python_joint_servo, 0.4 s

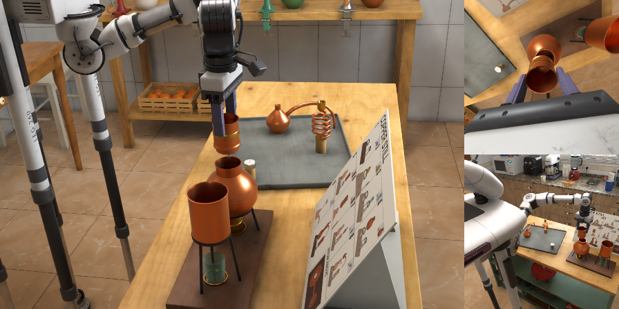R joints -24 109 84 93 70 95 -71, 711 -224 1100, 0 0 -100, -1 -100 0, 57. Torso joints 679. Base. Camera 1115 -1192 1592, -33 81 -48, 94 34 -6
arm.servo_j([-0.413, 1.908, 1.463, 1.621, 1.226, 1.657, -1.233])
arm.gripper.move(0.057)
torso.move(0.679)
base.move(0.000, 0.000, 0.000)

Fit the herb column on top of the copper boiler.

arm.servo_j([-0.389, 1.898, 1.482, 1.609, 1.241, 1.641, -1.239])
arm.gripper.move(0.046)
